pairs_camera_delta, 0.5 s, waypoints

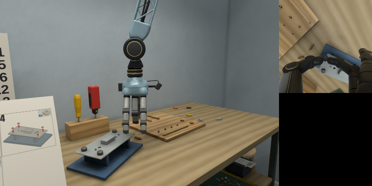R -13 110 798, 2 99 17, -3 17 -99, 11, tips 0 -19 158, 30 108 169, 0 15 161, -30 108 169. Camera 349, -2 -99 -17

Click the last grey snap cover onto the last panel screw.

position x=-38 y=+23 z=-18 rotation rx=-0.4 ry=-6.1 rz=-0.8 grip=-11 thumb thumb_x=+0 thumb_y=+3 thumb_z=-2 index index_x=+0 index_y=+0 index_z=+0 middle middle_x=+0 middle_y=-6 middle_z=-2 ring ring_x=+0 ring_y=+0 ring_z=+0
